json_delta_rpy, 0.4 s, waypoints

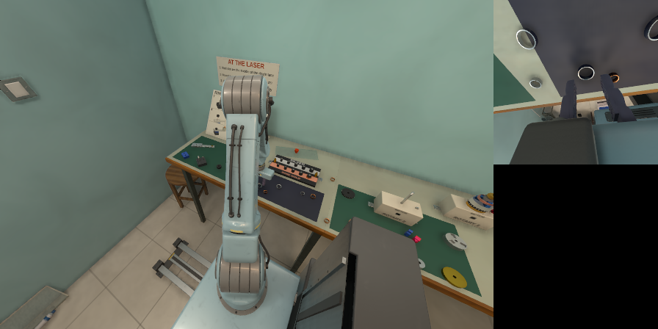R 203 -388 39, 0 1 -100, -100 1 0, 34. Base. Camera -20 112 648, 36 -64 -68, -87 -49 0

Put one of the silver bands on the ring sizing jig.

{"arm": {"position": {"x": -0.8, "y": 0.3, "z": -24.1}}, "base": {"forward": -0.2, "left": 0.0, "turn_left": 0.0}}
